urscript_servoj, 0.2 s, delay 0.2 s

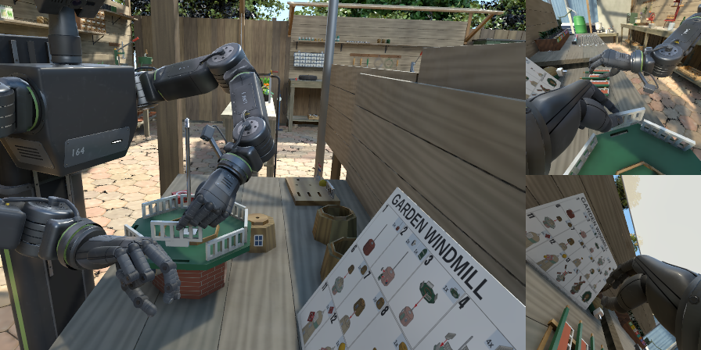R joints 77 80 -104 127 -25 -53 91, 538 -325 168, 72 -22 -66, 70 22 68, 23, tips 13 22 104, 20 57 106, 6 57 106, -8 34 56, -18 33 50. L joints 108 2 -127 74 4 40 145, 460 -158 186, -58 -28 -76, -43 90 0, 0, tips 13 -33 104, 14 -46 105, 5 -37 53, -8 -35 48, -18 -34 44. Torso joints 635. Base. Camera 795 -638 462, -35 88 -31, 92 38 4
servoj([1.3473, 1.4005, -1.8154, 2.2114, -0.4439, -0.9168, 1.5943]) # right
rq_move(183) # right
set_thumb([0.013, 0.022, 0.104]) # right
set_index([0.020, 0.057, 0.106]) # right
set_middle([0.006, 0.057, 0.106]) # right
set_ring([-0.008, 0.034, 0.056]) # right
set_little([-0.018, 0.033, 0.050]) # right
servoj([1.8879, 0.0342, -2.2188, 1.2977, 0.0743, 0.6995, 2.5263]) # left
rq_move(255) # left
set_thumb([0.013, -0.033, 0.104]) # left
set_index([0.014, -0.046, 0.105]) # left
set_middle([0.005, -0.037, 0.053]) # left
set_ring([-0.008, -0.035, 0.048]) # left
set_little([-0.018, -0.034, 0.044]) # left
set_torso([0.635])
set_base([0.000, 0.000, 0.0000])

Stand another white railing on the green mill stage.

servoj([1.3469, 1.4013, -1.8154, 2.2109, -0.4451, -0.9155, 1.5958]) # right
rq_move(182) # right
set_little([-0.018, 0.033, 0.049]) # right
servoj([1.8487, 0.0285, -2.2234, 1.2869, 0.0667, 0.6847, 2.5016]) # left
set_thumb([0.014, -0.044, 0.100]) # left
set_index([0.015, -0.036, 0.101]) # left
set_base([0.000, 0.000, -0.0002])
